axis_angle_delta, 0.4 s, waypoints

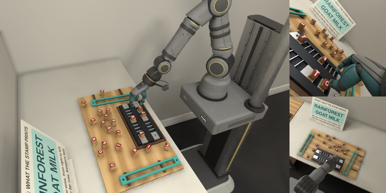R 429 -61 77, 3 -2 -100, 100 -4 3, 15, tips 13 20 104, 13 59 105, 5 36 62. Base. Camera 732 646 754, -34 -70 -63, -92 40 5

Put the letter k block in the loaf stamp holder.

position: 16.8 1.7 -0.4; rotation: 0.13 0.22 0.97 7.8; gripper: 1.6; thumb: 0.0 0.0 0.0; index: 0.0 -0.1 0.0; middle: 0.0 0.0 0.0
base: 0.0 0.0 0.0
